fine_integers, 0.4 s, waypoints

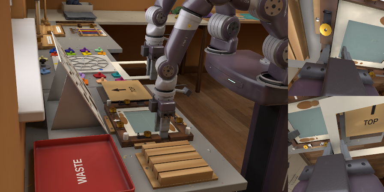R 386 -114 142, 0 1 -100, 2 -100 -1, 28. L 419 113 21, -1 0 -100, -1 -100 0, 40. Base. Camera 804 1054 549, -30 -88 -37, -95 29 6
38617,-11375,14192,-31347,-379,-16,2848,41927,11316,2100,-31406,126,98,3963,0,0,0

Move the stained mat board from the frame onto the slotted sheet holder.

38709,-11419,14224,-31357,-380,-18,2662,41921,11348,2122,-31379,128,38,3359,9,-21,0
